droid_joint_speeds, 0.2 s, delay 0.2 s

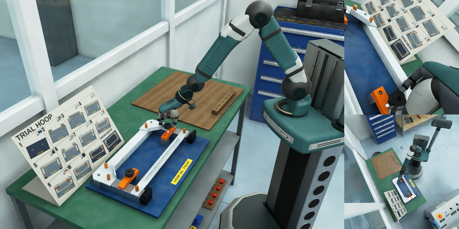R joints 23 28 122 -6 0, 543 -186 920, 0 0 -100, 92 -38 0, 16, tips 15 26 124, 16 69 125, 7 45 62. Torso joints 647. Base. Camera 896 926 1746, -27 -79 -55, -95 31 1

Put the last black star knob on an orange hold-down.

[0.00, 0.04, 0.02, -0.05, 0.06, 0.99, 0.000, 0.000, 0.000, 0.000, 0.000, 0.000, 0.000, 0.000, 0.000, 0.000, 0.000, 0.000, 0.00]
